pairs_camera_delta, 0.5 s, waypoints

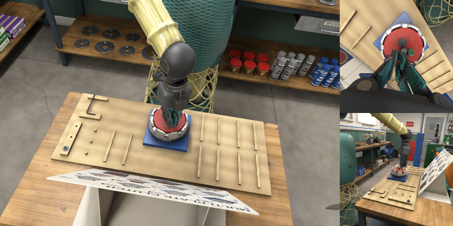R 2 17 792, -8 62 78, 91 -27 30, 8. Camera 752, 8 -62 -78

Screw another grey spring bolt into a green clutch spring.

position x=-9 y=-3 z=+1 rotation rx=-5.2 ry=+39.4 rz=+50.2 grip=-8
